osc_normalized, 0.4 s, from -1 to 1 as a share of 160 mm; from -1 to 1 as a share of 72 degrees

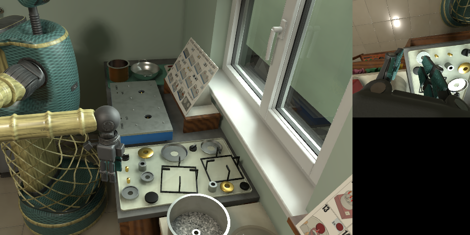R 617 -509 201, 1 -1 -100, -3 100 -1, 48. Base. Camera 982 -1243 1006, -16 81 -57, 97 23 5

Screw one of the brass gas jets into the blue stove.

[-0.072, 0.618, -0.252, 0.000, 0.001, 0.166, 0.13, 0.000, 0.000, 0.000]
